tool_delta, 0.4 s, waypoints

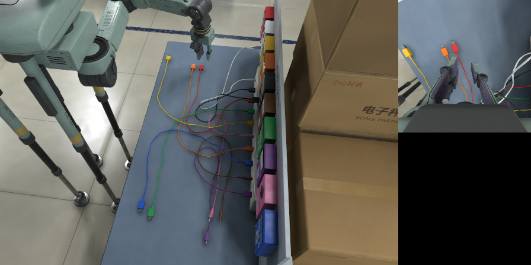R 25 847 990, 8 99 15, 88 0 -47, 28. Base. Camera 975, 0 82 57, 100 0 0

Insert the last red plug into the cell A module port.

R513470564506501469500 B500500500
